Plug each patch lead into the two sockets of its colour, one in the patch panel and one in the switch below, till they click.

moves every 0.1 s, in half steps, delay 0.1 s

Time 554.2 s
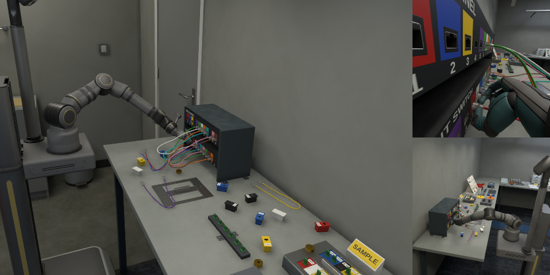C521 R490655628568572513535485407001t514530591i516549592m505538553e380587638

R503500499t501505498i501496498
Rt500499500i501500500
Ri500501500
Rt500498500i500502500
Rt500497500i499503500
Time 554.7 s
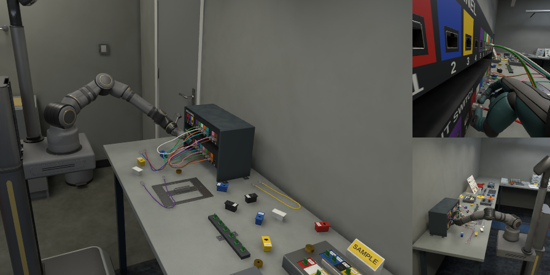C521 R490655628568572513535485407003t514528591i516550592m505538553e380587638

Rt500495500i500505500
Rt500497500i500505500
Ri500505500
R501500498i500502500
hold
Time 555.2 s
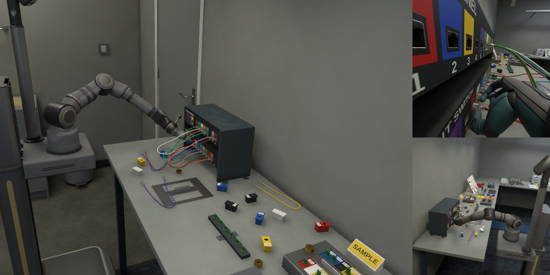C521 R490655628568572513534484407009t514525591i516555592m505538553e380587638

hold
hold
R501502496500498500500i500500501
R501502491498496499500
hold
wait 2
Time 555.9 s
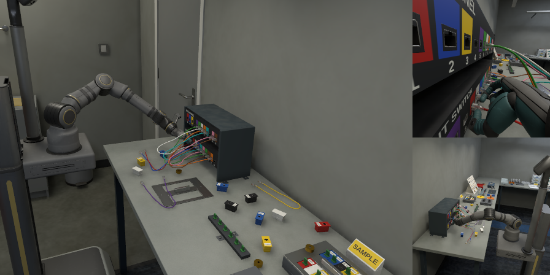C521 R490655628568572514536483408008t514525591i516554592m505538553e380587639

Ri499502501
Rt501502499i499498500m500499509
Rt501504500i499495500
hold
Rt500503500i500495500
Rt500498500i500495500
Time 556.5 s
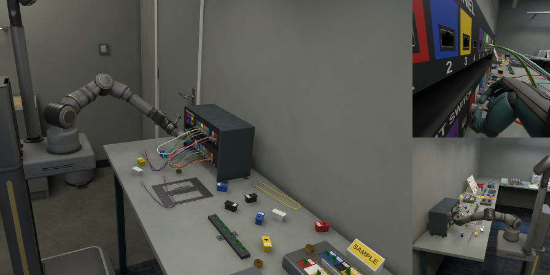C521 R490655627568572513536483408004t515527591i515550592m505536562e380587639

Ri501495500m500500501
Ri501494499
Ri501494499
Rt500505498i500496497
Rt501511495i501491494m500500498
Rt502516492i503487490m500500497
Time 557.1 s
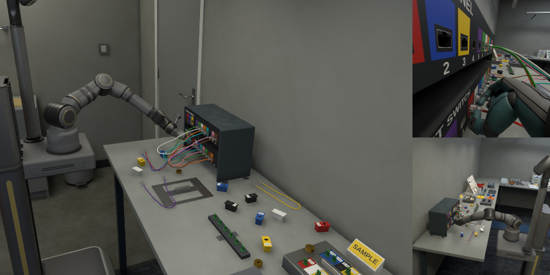C521 R490655627568572513536483408004t515525591i516546592m505536562e380587639

Rt502517491
Rt502518491i503485490m500500497
Rm500500497
hold
Rm500500497
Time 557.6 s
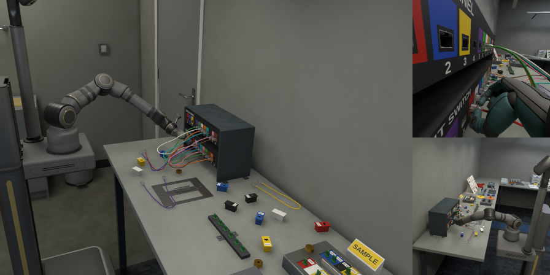C521 R490655627568572513536483408002t515526591i516546592m505536558e380587639

hold
hold
R506504502m500500498
R509506504t503521486i504481485m500500498
R513508506t503522485i504480484
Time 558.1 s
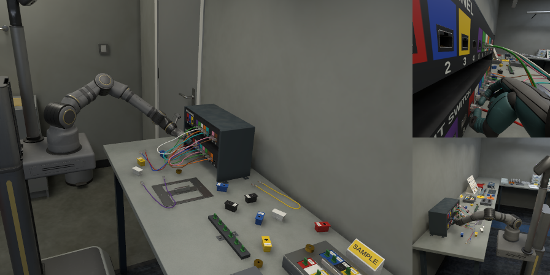C521 R490655627568572514536483408002t515527591i516546592m505537555e380587638

R517508507t503523485m500501499
R517510507m500501499
R515510506
hold
hold
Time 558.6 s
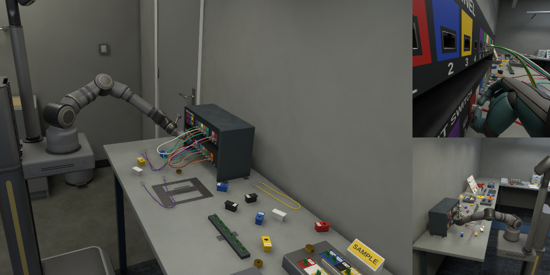C521 R490655627568572513536483408003t515527591i516546592m505537553e381588638

R506508502
R499506497
R496506495
hold
R498506496500500500500
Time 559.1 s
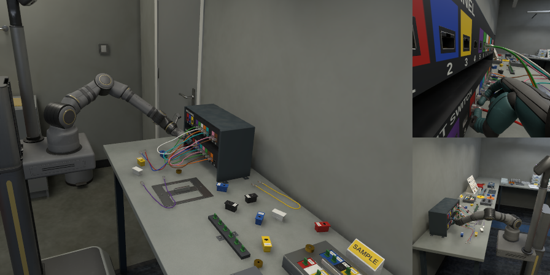C521 R490655627568572514536484408003t515527591i516546592m505538553e380587638

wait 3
R499506497t503521486i504481485
R501506498t502516491i503485490
Rt501506497i501495497
Rt500499500i500501500
Rt500498500
Rt499497500i499502500
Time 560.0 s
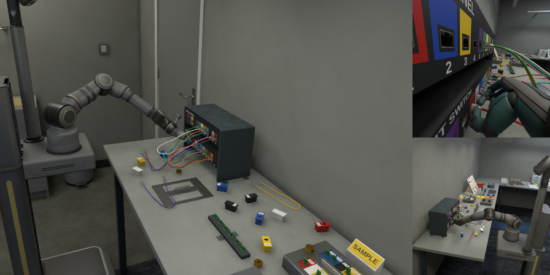C521 R490655627568572514536484408004t516526591i516547592m505538553e380587639

Rt499497500i499503500
Rt499495500i499508500m500500501
Rt500499500i499510501m500499505
Rt500501500i498510501m500498506
Ri498508501m500499506
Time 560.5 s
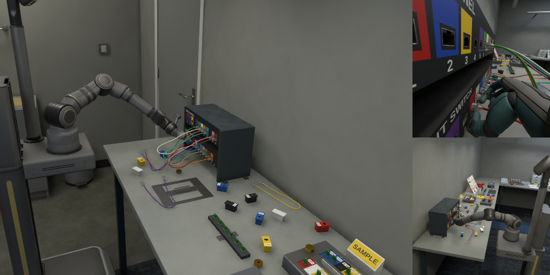C521 R490655628568572514536483408010t515522591i516553591m505536557e380588639

R502502497t500502500m500500505
hold
Ri498505502
Ri498504502
hold
Rm500500501
Ri498503503
R497496493
R491484492
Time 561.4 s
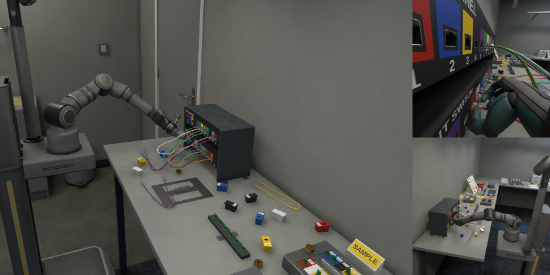C521 R490655628568572514536483408009t515524591i514555591m505536562e379587639

R475464487t500498500i498506502
R455444484i499504500
R436426480i500499498
R425408475
R422394476e414410470
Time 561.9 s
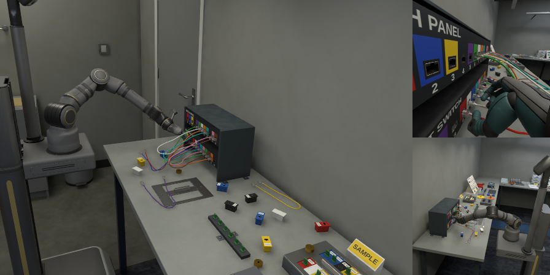C521 R482645625568572514536483408013t515523591i514559593m505536562e370576638

R427380476
R434376479i500499500
R442374482
R453392484
R466416486
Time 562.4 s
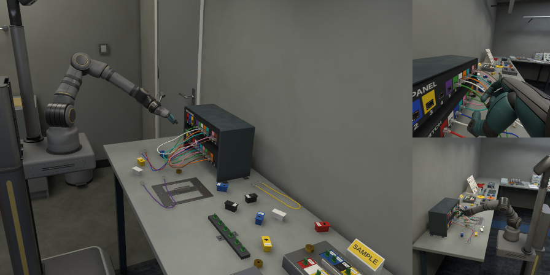C521 R468621621568572514536484408012t515522591i514557592m505536562e354558625

R478448490
R490472493
R497488498
hold
hold
